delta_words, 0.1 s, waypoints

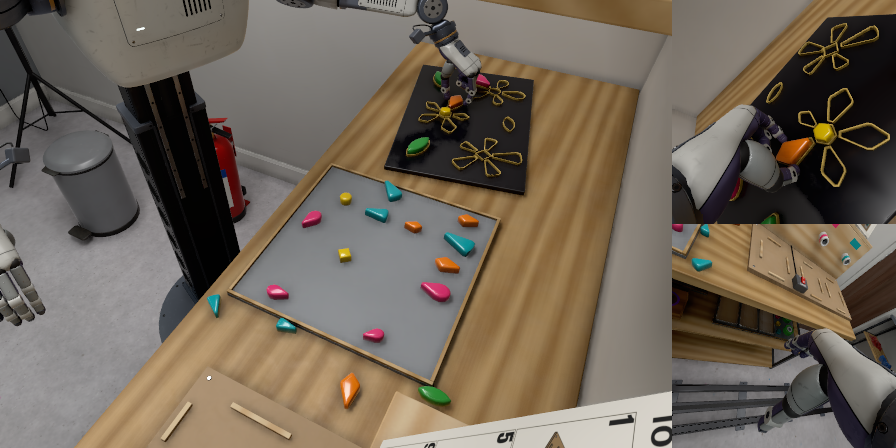R -508 639 476, 0 100 0, 60 0 -80, 96, tips 15 -12 123, 21 106 124, 4 106 125, -13 107 122, -28 104 102. L 291 694 1084, -1 100 -4, -81 2 58, 22, tips 15 -22 124, 15 -73 125, 7 -45 63, -10 -42 56, -22 -41 51. Base. Camera 724, -1 73 69, 100 2 0

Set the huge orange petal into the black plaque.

R right 0 L right 1 near 1 tipaway 0 open 2t500501500i500500500m500500500r500501501l500500500 B500500500
